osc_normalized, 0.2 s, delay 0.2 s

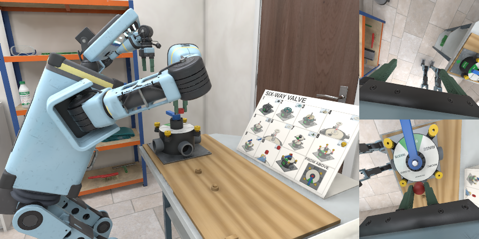R 427 -181 212, 0 1 -100, 100 -10 0, 27. L 489 317 345, 0 0 -100, 0 -100 0, 110. Base. Camera -23 -1013 442, 45 85 -28, 88 -48 -3

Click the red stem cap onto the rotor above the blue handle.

[0.014, 0.083, -0.018, 0.000, 0.000, 0.000, 1.00, 0.000, 0.000, 0.000, 0.000, 0.000, 0.000, -1.00, 0.000, 0.000, 0.000]
